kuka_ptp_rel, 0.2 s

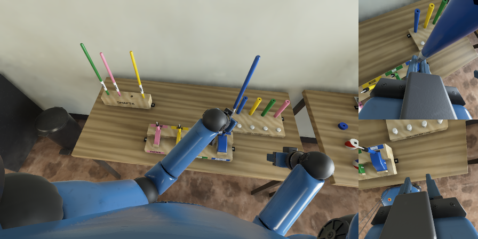R joints 33 -13 133 13 -100 -29, 378 -350 188, 41 0 -91, 0 -100 0, 41. L joints -42 15 103 -3 -77 4, 512 -157 226, 52 -39 -76, -61 -79 0, 11. Torso joints 641. Base. Camera 98 7 872, 52 6 -85, 11 -99 0

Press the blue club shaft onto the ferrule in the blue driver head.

L: PTP_REL {A1 -0.26, A2 0.32, A3 -0.97, A4 -0.18, A5 0.62, A6 0.28}
L: GRIP(0.0)
